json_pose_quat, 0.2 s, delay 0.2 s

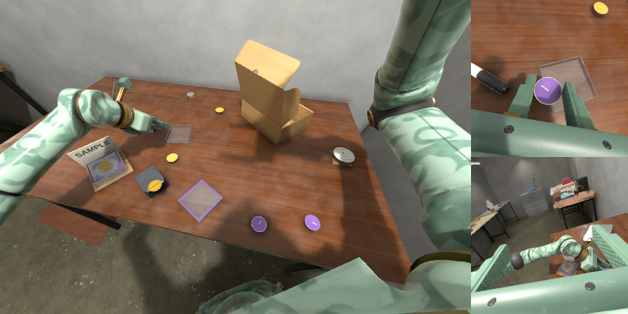R 464 -59 440, 46 88 -7, 88 -47 -10, 110. L 714 93 66, 48 -50 -72, -72 -69 -1, 36. Base. Camera 229 -23 424, 58 -19 -79, -31 -95 0
{"right": {"position": [0.464, -0.059, 0.440], "rotation": [0.381, -0.643, -0.349, -0.565], "gripper": 0.110}, "left": {"position": [0.714, 0.093, 0.066], "rotation": [0.144, 0.852, -0.367, 0.343], "gripper": 0.036}, "base": [0.000, 0.000, 0.000]}

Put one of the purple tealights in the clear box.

{"left": {"position": [0.707, 0.085, 0.061], "rotation": [0.151, 0.847, -0.380, 0.340], "gripper": 0.034}}
